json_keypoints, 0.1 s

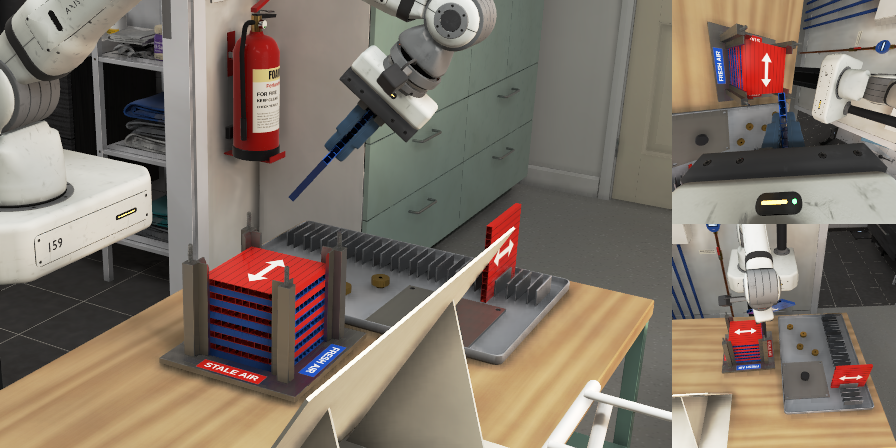R 585 40 280, -63 -9 -77, -75 -19 64, 8. Base. Camera 1181 -1059 643, -45 82 -35, 87 49 3
{"arm": {"points": [661.0, 50.9, 372.8, 595.9, 42.6, 271.3, 574.7, 37.3, 289.3]}, "base": [0.0, 0.0, 0.000]}

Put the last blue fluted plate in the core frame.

{"arm": {"points": [646.3, 41.9, 356.2, 574.6, 5.1, 266.3, 557.4, 2.0, 285.0]}, "base": [-0.1, 0.0, 0.000]}
